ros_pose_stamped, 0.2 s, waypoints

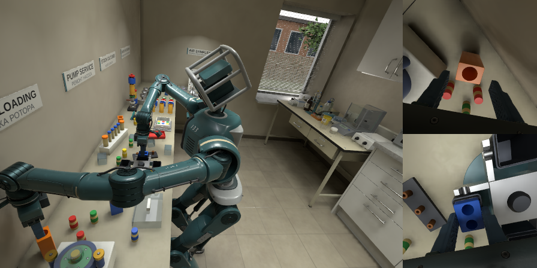R 358 -132 126, 0 0 -100, -2 100 0, 37. L 611 328 145, 0 -1 -100, 62 -79 1, 64. Base. Camera 218 766 762, -16 -87 -48, -98 10 14
right_pose: {position: {x: 0.3580, y: -0.1317, z: 0.1265}, orientation: {x: 0.010, y: -1.000, z: 0.001, w: 0.000}}
right_gripper: {position: 0.0368}
left_pose: {position: {x: 0.6113, y: 0.3282, z: 0.1445}, orientation: {x: 0.945, y: 0.327, z: -0.001, w: 0.005}}
left_gripper: {position: 0.0636}
base: {forward: 0.0000, left: 0.0000, turn_left: 0.000}

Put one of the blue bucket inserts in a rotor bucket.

right_pose: {position: {x: 0.3580, y: -0.1317, z: 0.1255}, orientation: {x: 0.011, y: -1.000, z: -0.001, w: -0.001}}
right_gripper: {position: 0.0445}
left_pose: {position: {x: 0.6102, y: 0.3257, z: 0.1137}, orientation: {x: 0.945, y: 0.327, z: -0.001, w: 0.005}}
base: {forward: -0.0003, left: -0.0001, turn_left: 0.000}
